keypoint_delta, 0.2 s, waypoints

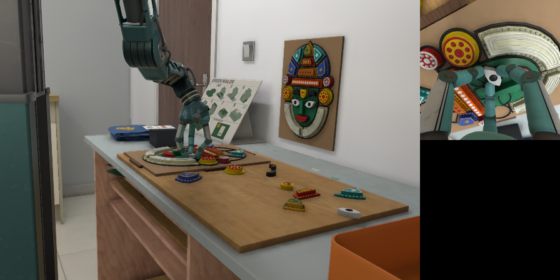R -50 254 1148, -5 100 0, -92 -5 39, 25, tips 0 -20 152, 18 11 152, -19 11 152. Base. Camera 302, 1 18 98, 100 -3 0

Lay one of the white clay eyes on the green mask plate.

R500500500504500498495500502t500497500i502502500m498501500 B500500500
